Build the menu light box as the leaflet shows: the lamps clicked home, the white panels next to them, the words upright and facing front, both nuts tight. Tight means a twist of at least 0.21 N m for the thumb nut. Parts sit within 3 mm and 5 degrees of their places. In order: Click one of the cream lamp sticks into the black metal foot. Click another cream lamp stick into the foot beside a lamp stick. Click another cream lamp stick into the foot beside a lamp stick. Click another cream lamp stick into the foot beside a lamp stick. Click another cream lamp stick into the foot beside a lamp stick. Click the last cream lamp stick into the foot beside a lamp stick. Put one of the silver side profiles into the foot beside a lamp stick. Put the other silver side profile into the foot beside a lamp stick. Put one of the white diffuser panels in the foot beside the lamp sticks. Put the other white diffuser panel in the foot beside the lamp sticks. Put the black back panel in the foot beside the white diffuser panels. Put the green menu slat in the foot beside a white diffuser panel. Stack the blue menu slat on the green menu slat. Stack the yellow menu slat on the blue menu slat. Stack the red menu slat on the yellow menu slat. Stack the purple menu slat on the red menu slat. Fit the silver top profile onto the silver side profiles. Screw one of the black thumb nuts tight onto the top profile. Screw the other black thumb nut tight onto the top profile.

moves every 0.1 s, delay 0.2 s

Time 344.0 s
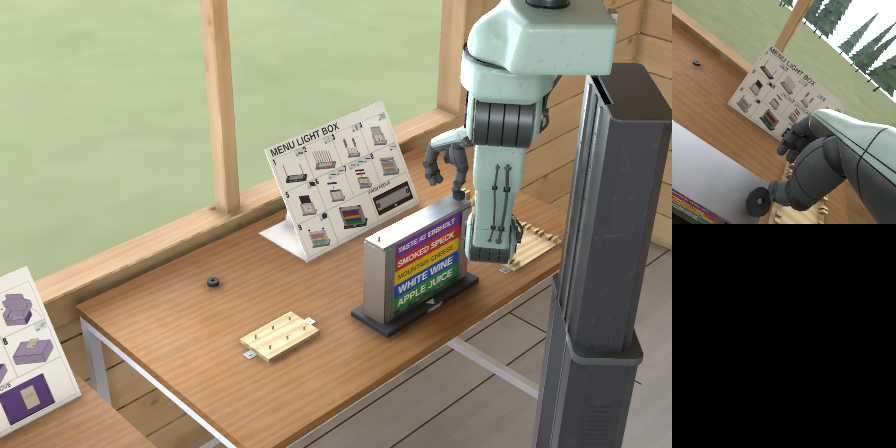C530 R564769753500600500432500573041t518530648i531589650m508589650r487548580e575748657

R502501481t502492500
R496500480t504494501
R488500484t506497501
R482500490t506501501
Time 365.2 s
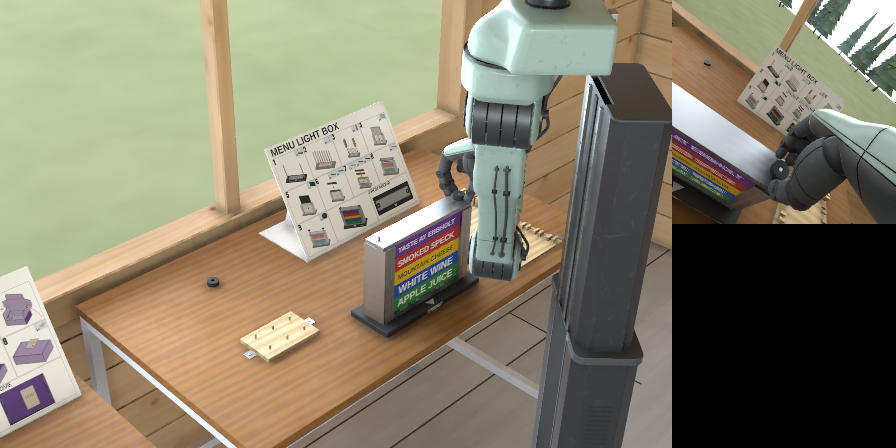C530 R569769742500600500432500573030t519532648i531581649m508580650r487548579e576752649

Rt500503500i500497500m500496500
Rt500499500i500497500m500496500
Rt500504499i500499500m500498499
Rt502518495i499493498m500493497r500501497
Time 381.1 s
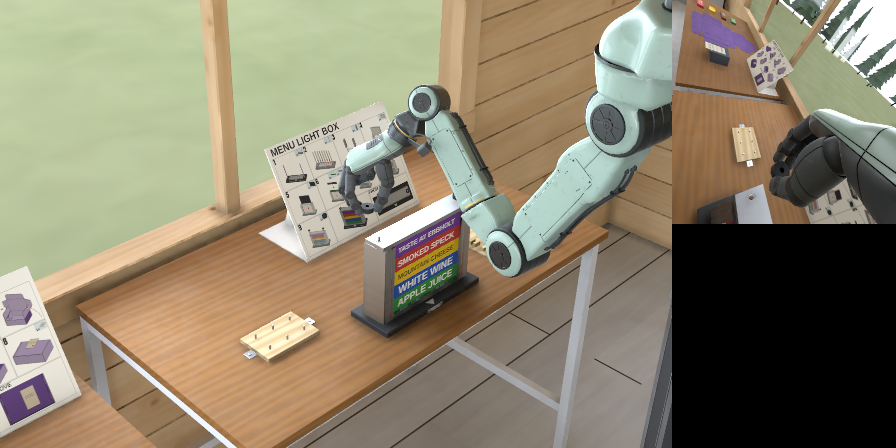C530 R517751697500600501400500503020t520534649i531573650m508575650r487552568e588747646

hold
hold
hold
hold
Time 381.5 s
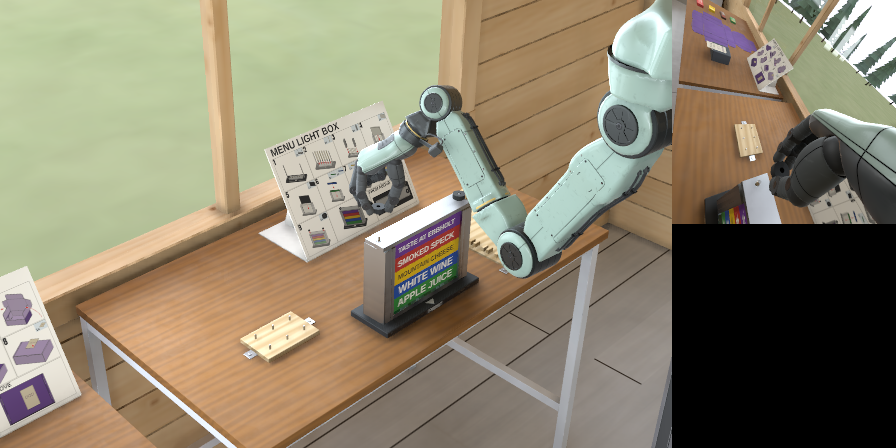C530 R519752697500600501400500504020t520534649i531573650m508575650r487552568e591747646

hold
R502505498
R502512498
R502519497500499500500
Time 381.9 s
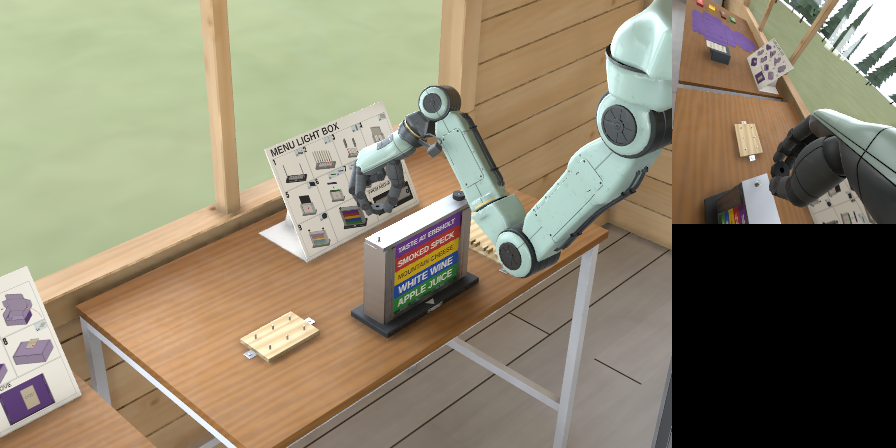C530 R519753697500600501400500504020t520534649i531573650m508575650r487552568e591747645

R503523497
R502520498
R502515499
R501507500
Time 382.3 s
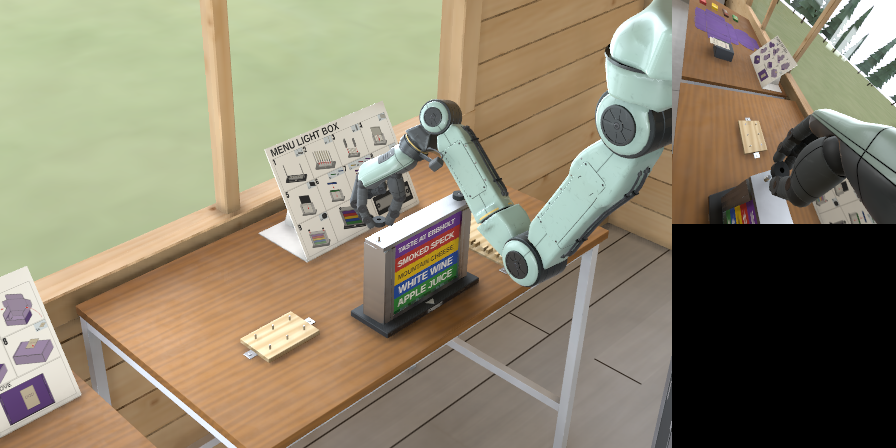C530 R520762696500600500400500503020t520534649i531573650m508575650r487552568e594750641

R500502500
Rt503514497
hold
R500500500
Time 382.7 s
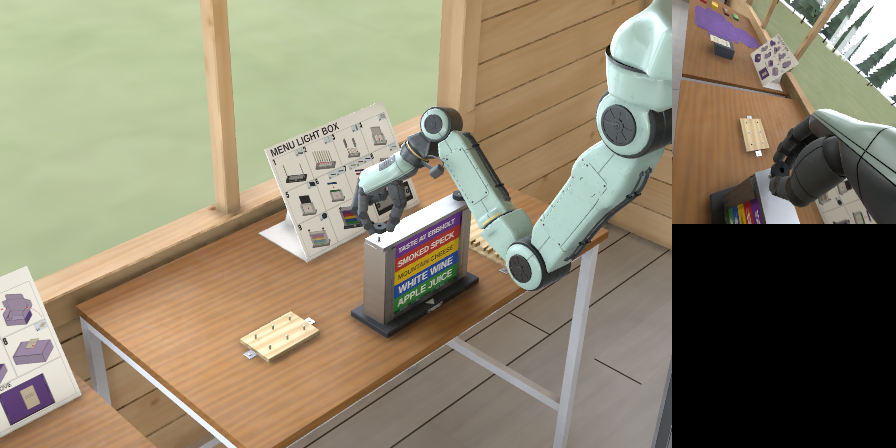C530 R520763696500600501400500503020t520534649i531573650m508575650r487552568e595750640

R499502500500500501500
R498504499
R499504499
R500504500
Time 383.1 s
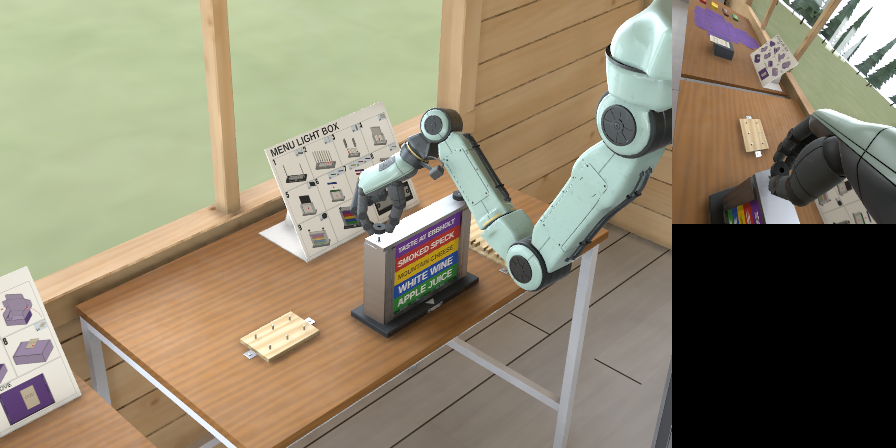C530 R520764696499600501400499503020t521534649i531573650m508575650r487552568e595750640

R500505500
R500506500
R500504500
hold
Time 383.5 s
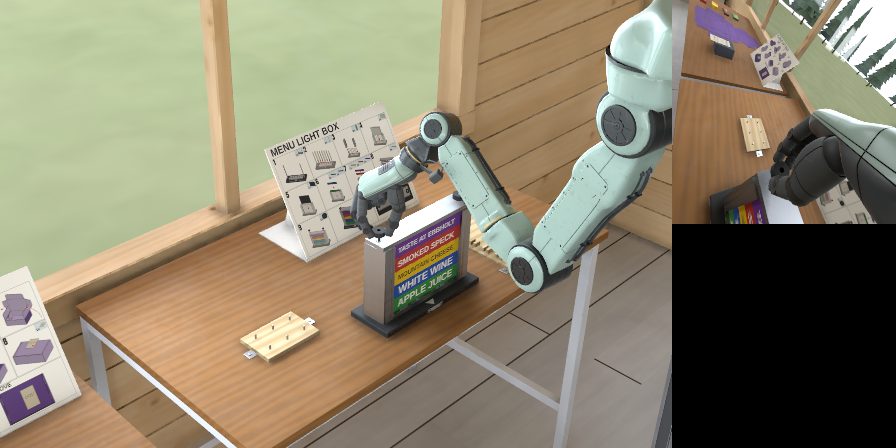C530 R520767696499600501400499503020t521534649i531573650m508575650r487552568e596751639

hold
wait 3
R500499499
hold
hold
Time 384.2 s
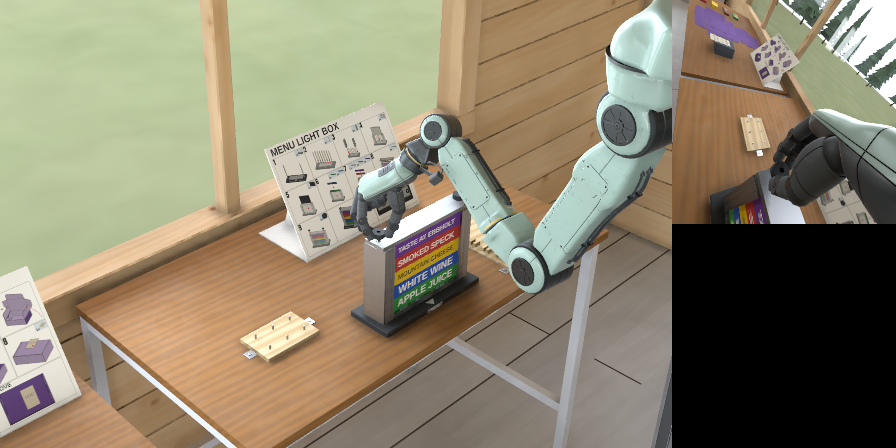C530 R520767696499600501400499503020t521534649i531573650m508575650r487552568e596751639

R500503499
R500505500499502500500t501514496
R500504500499517500500
R500502500500533500500
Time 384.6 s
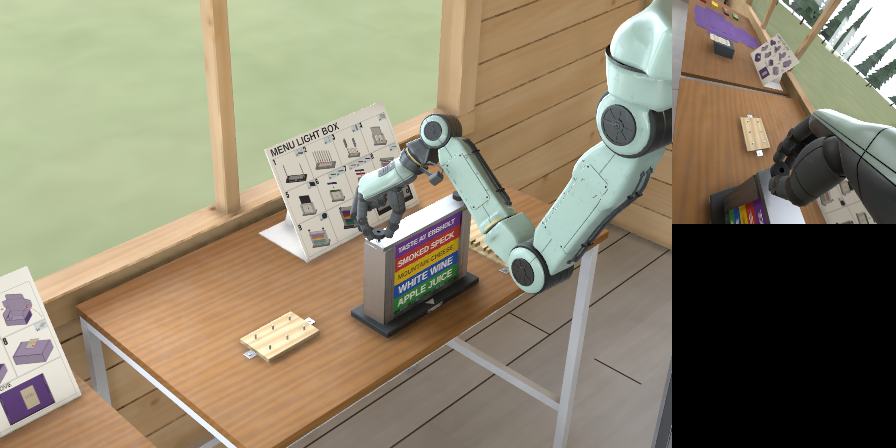C530 R520768696499600500400499504020t520534649i531572650m508575650r487552568e596751639

R500501499501539500500
R500501499501539500500
R500501500501539500500
R500501500500538500500
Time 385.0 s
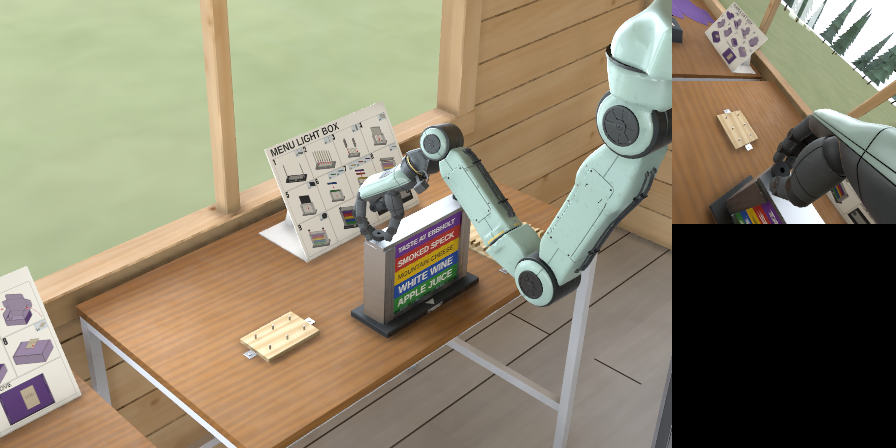C530 R520768696499600500413499549020t519535649i531572650m508575650r487552568e599755629

R500501500500538500500
R500501500501538499500
R501501500501539499500
R501501500500541499500
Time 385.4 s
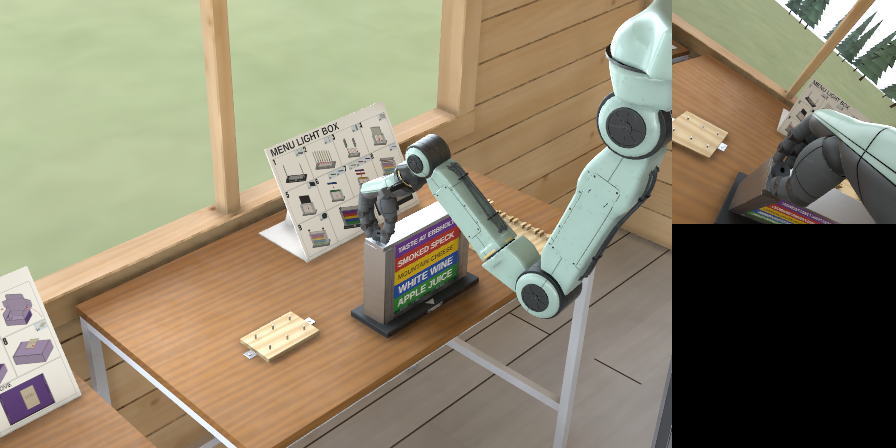C530 R520768696499600500454499589020t519535649i531572650m508575650r487552568e595755625

R501501500500541499500
R500500500500527499500
hold
R501500500
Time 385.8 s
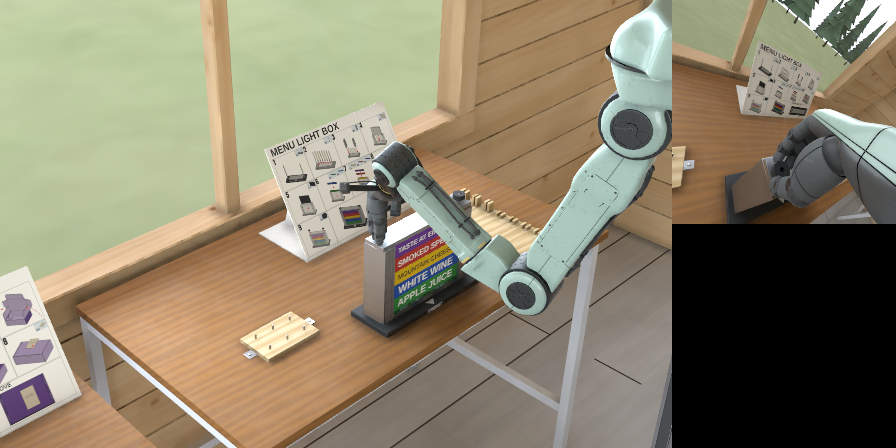C530 R520768696499600501513499599020t519535649i531572650m508575650r487552568e586752626

Rt504514496
Rt503511497i499494498m500495498
R501501501t501504499i499498499m500498499
Rt499500500i499500500m500501500
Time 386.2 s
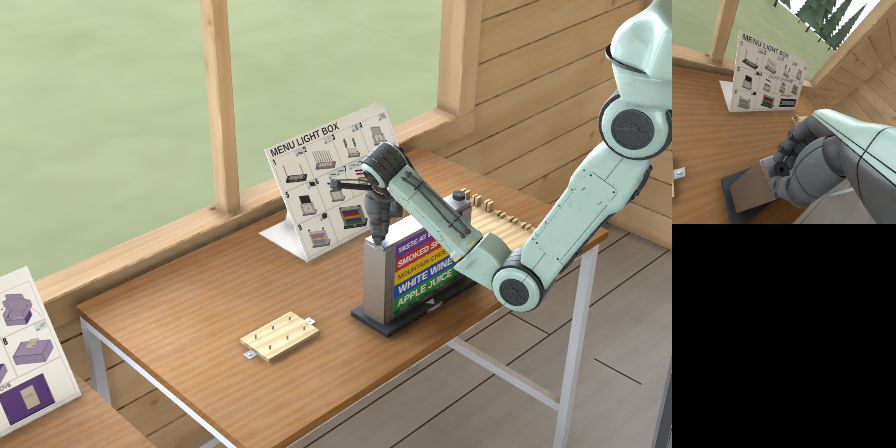C530 R520768696500600501513499599020t520535649i531573650m508575650r487552568e586751626

R501500502499500501500t499500500i500501500
Rt499500500i500501500m500501500
R500500503500500500500t499500500i500501500m500501500
R500500504t500499500i500503500m500503500
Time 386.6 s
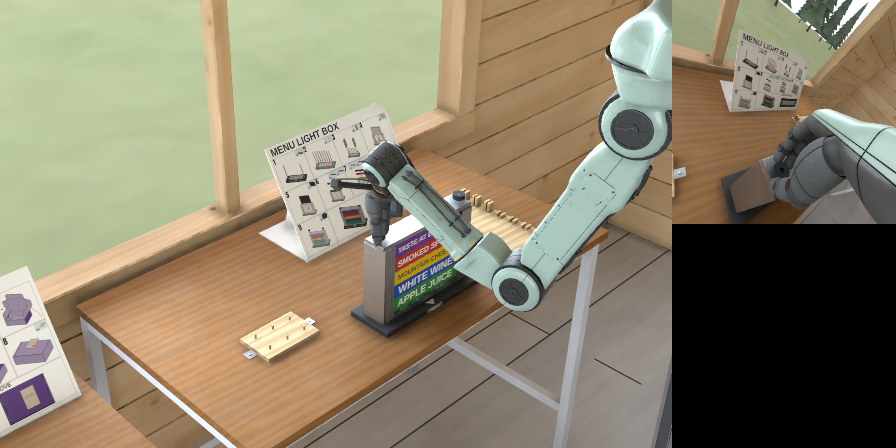C530 R520768696499600500513500599024t520532649i531574650m508576650r487552568e586751627

R501500506t500496499i500508500m500507500r500499503
R500500508500499500500t500493499i500511500m500509500r500498506
R493500510500493500500t500492499i500511500m500509500r500499506
R485499512500487500500t500495499r500499506
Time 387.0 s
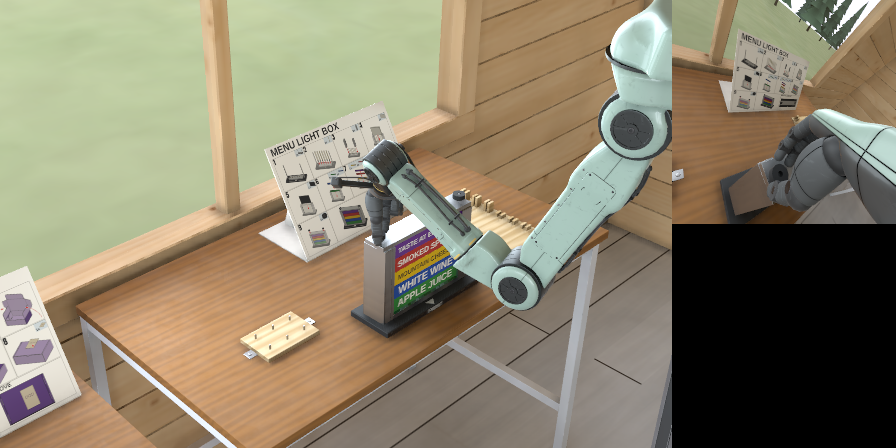C530 R520768699500600500511500599043t519522649i531584650m508585650r487550572e585751628

R485499515500484500500r500499505
R489500516501483501500t501503500r500498505
R495500516501483501500t500506500
R502500515500483501500t499508500
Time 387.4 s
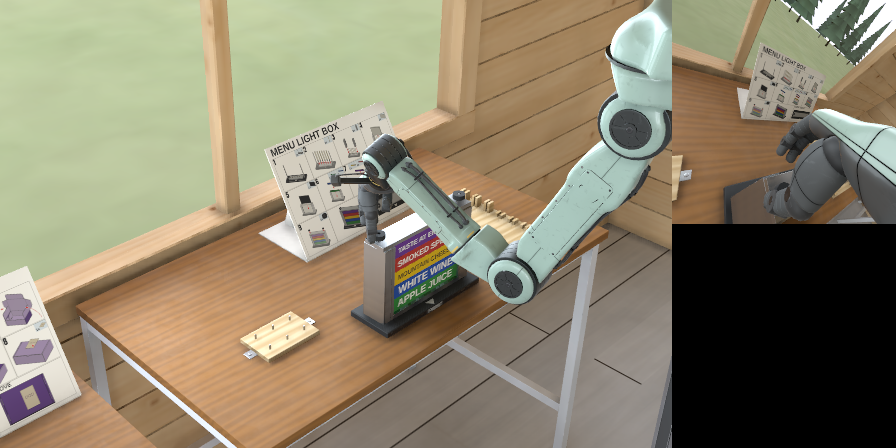C530 R514768704500600500490500600056t521514648i531588650m509589650r487549578e585750631

R508500511500483501500t497509500
R513500506501483500500t492508499
R515501498501482500500t489504500
R513501490500482500500t490499500
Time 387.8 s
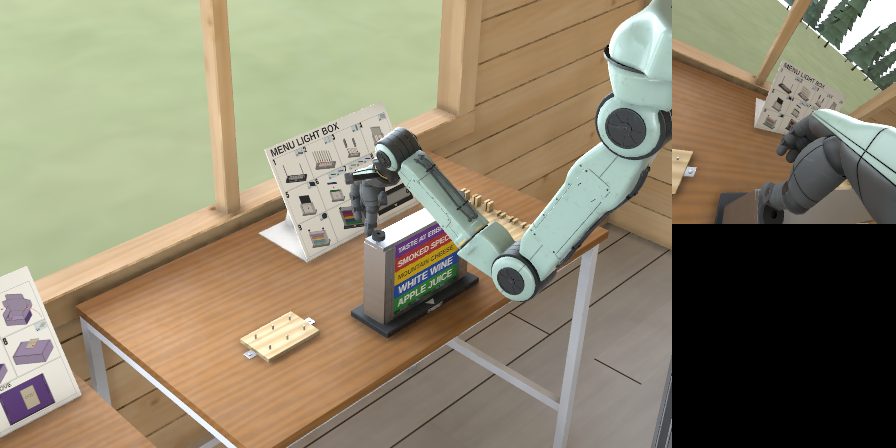C530 R516768709500600500466500594043t525527648i531589650m509589650r487548580e589751633

R508501484500482500500t494495501
R502501480500482500500t497493501
R495501480500483500500t500494501
R489501481499483500500t503494501
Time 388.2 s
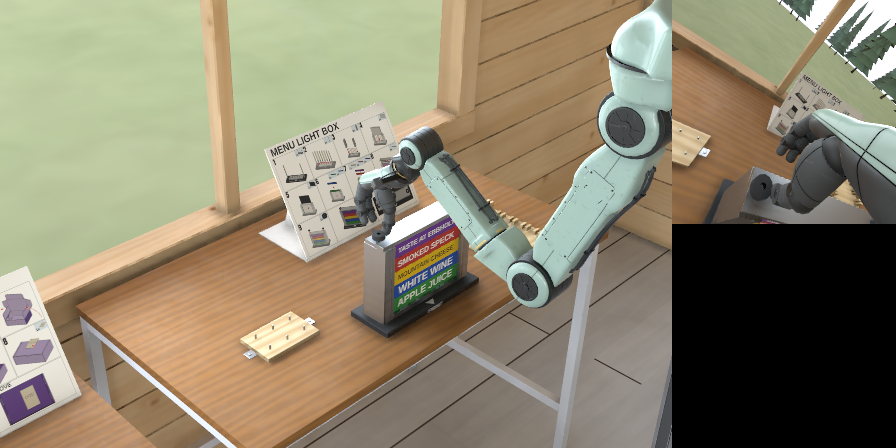C530 R519768702500600501439499579044t512525648i531589650m509589650r487548580e595754630

R484500484499483500500t507496501
R480500489500483501500t509500500
R479500497500484501500t508503500
R481500504499484500500t506506499
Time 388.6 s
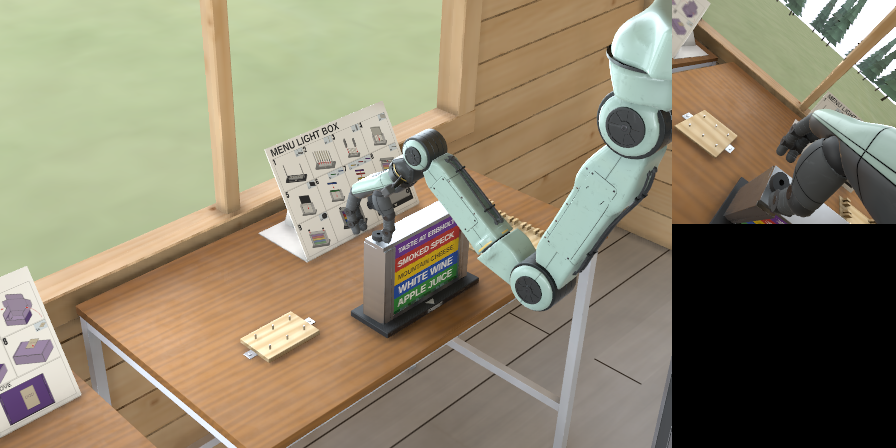C530 R514768696500600501422499563054t516515649i531589650m509589650r487548580e595753630

R485500509499484500500t503507499
R491500512500483501500t500506499
R499499512500483501500
R506499511500483501500t496502500
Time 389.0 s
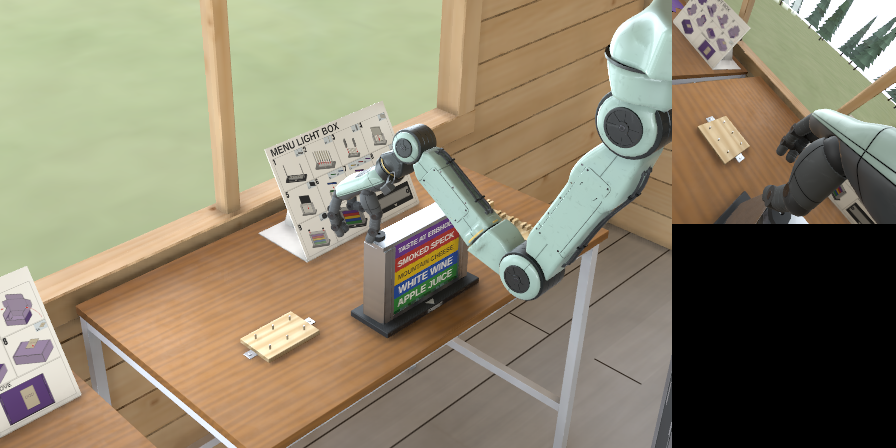C530 R507768699500600500409500542047t524523648i531589650m509589650r487548580e590750636

R511500507500483500500t495499501
R516501502500483500500t494496501
R518501496499484500500t495492501
R517502489499486500500t497488502
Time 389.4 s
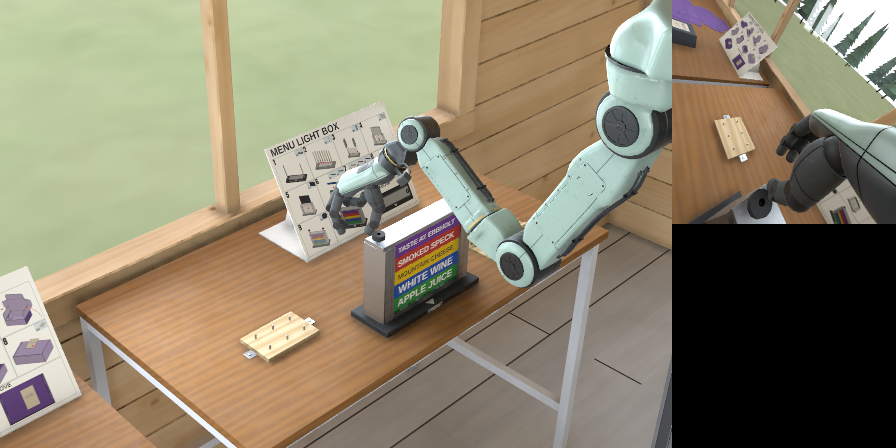C530 R510768702499600501401499517038t520532647i531589650m508589650r487548580e591748642

R513502484499491500500t501487502
R508501481t505490501
R500500482500500499500t507495501
R493500483500500499500t507499500
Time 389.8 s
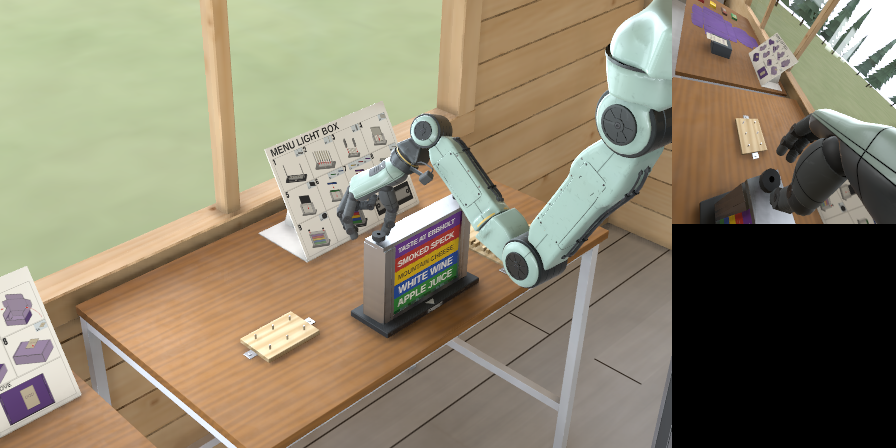C530 R516768697499600500400499503052t514517649i531589650m509589650r487548580e594750640

R487501488t505503500
R485501496t503505500
R485500502t501505500
R485500507t499506500
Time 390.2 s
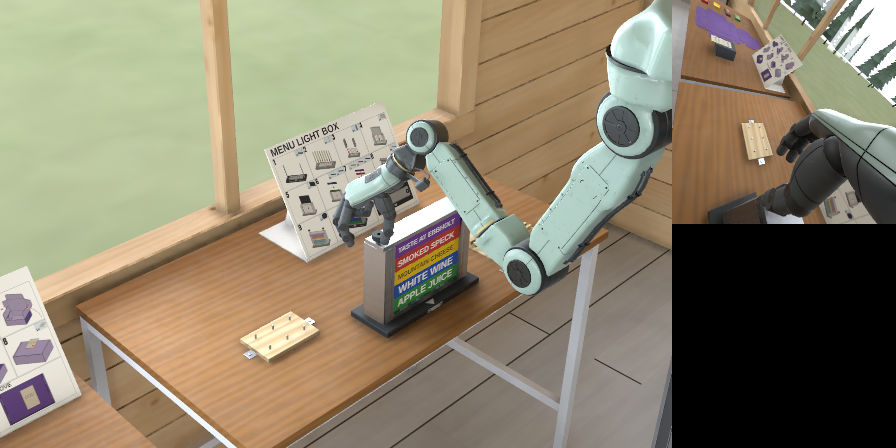C530 R511768691500600500400500502054t523516649i531589650m508589650r487548580e592750638

R488499512t496506499
R494500516t495504499
R501501518t493502499
R508500517t493500500
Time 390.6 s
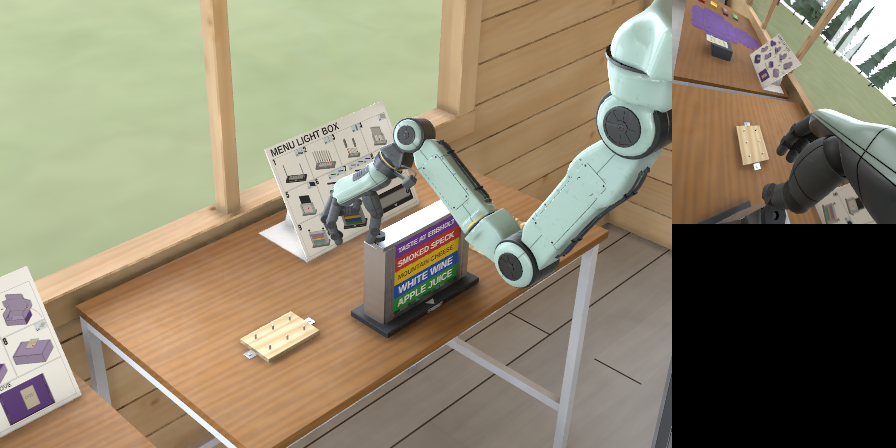C530 R506768696500600500400500502045t524525648i531589650m509589650r487548580e588748642

R514500512t494497500
R517501506t496495501
R518501500t498493501
R517501494t501491501
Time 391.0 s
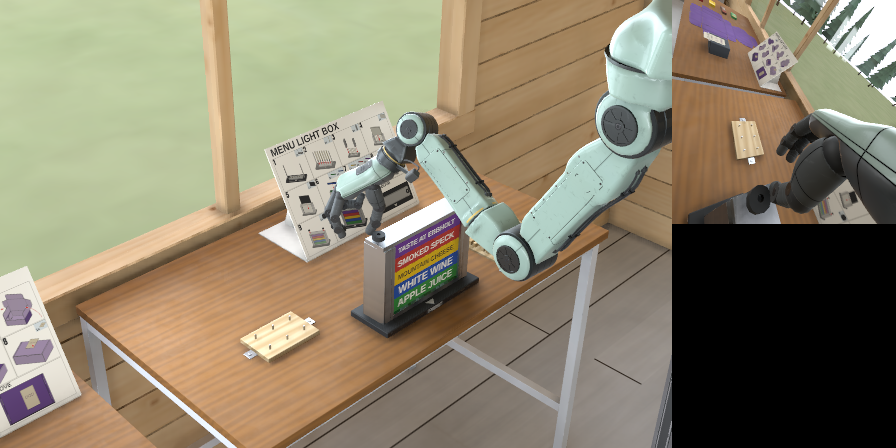C530 R511768701499600500400499503042t515528648i531589650m508589650r487548580e590747644

R513501488t503492501
R508501483t506493501
R501501482t507497501
R494500483t508501500
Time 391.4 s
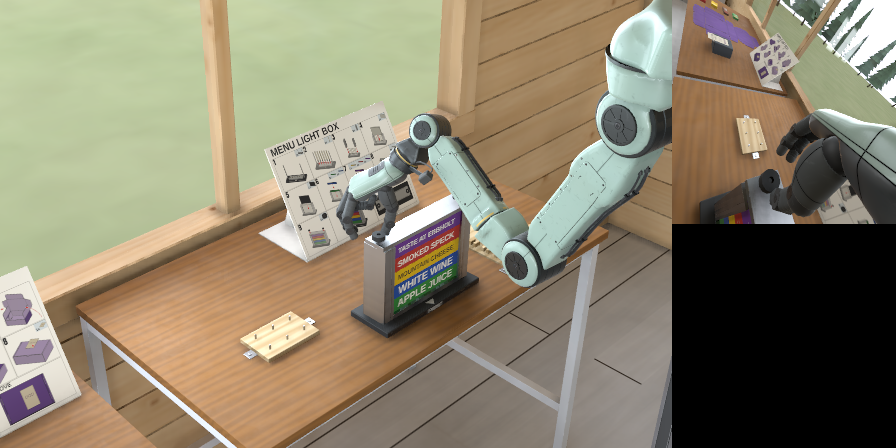C530 R516768696499600500400499502053t515516649i531589650m509589650r487548580e594750640

R487501487t507504500
R484501493t505507500
R484500501t501507500
R486500507t499506500
